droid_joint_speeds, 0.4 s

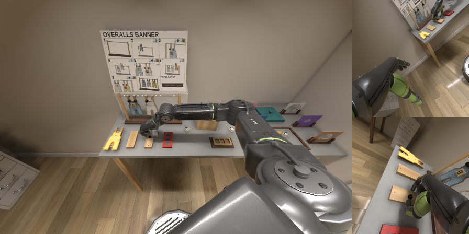R joints 67 44 -82 101 64 -49 14, 504 -106 27, 0 0 -100, 70 71 0, 14, tips 17 26 106, 17 68 108, 6 43 74, -9 40 66, -21 39 60. L joints 137 107 -108 104 106 -89 -32, 328 483 239, 0 -1 -100, -81 58 -1, 96, tips 15 12 123, 21 -106 124, 4 -106 125, -13 -107 122, -28 -104 102. Torso joints 439. Base. Head -30 44. Camera 93 -39 562, 62 -36 -69, -49 -87 0

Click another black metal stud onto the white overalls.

[-0.01, 0.01, 0.00, 0.01, -0.01, 0.01, 0.00, 0.85, 0.000, 0.000, 0.000, 0.000, 0.000, 0.000, 0.000, 0.000, 0.000, 0.000, 0.000, 0.000, 0.000, 0.000, 0.000, 0.00, 0.00, 0.00, 0.00, 0.00, 0.00, 0.00, 0.00, 0.000, 0.000, 0.000, 0.000, 0.000, 0.000, 0.000, 0.000, 0.000, 0.000, 0.000, 0.000, 0.000, 0.000, 0.000, 0.000, 0.000, 0.000, 0.000, 0.00, 0.00]
